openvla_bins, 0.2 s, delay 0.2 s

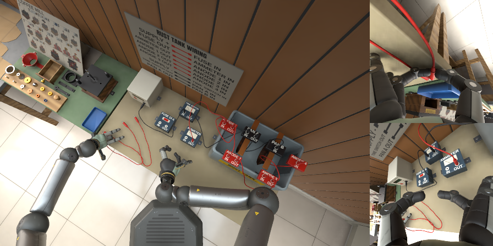R -57 131 1042, 8 -59 80, 68 62 39, 23, tips 0 -21 129, 23 101 131, 0 19 131, -23 100 132. L -448 83 1234, -2 -15 99, -96 27 2, 6, tips 0 15 126, 23 -100 132, 0 -8 129, -23 -90 139. Base. Camera 1969, -1 -27 -96

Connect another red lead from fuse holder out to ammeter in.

128 128 128 128 128 128 62 128 128 128 128 128 128 128 128 128 128 128 128 128 124 117 128 128 128 0 128 128 127 128 130 130 128 128 128 128 127 127 128 128 128
